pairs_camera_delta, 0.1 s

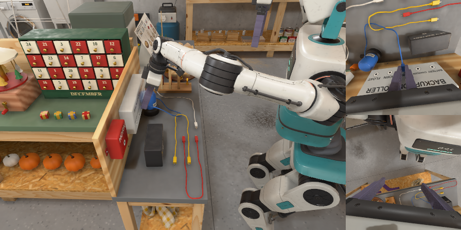R 339 -310 906, 2 78 62, -40 57 -71, 128. L -114 -44 918, -33 73 60, -4 62 -78, 12. Base. Camera 696, -2 -78 -62

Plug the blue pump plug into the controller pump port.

R: position x=+1 y=+0 z=+0 rotation rx=+0.0 ry=+0.0 rz=+0.0 | L: position x=+1 y=-1 z=-1 rotation rx=-0.2 ry=+0.2 rz=-0.2 grip=-12
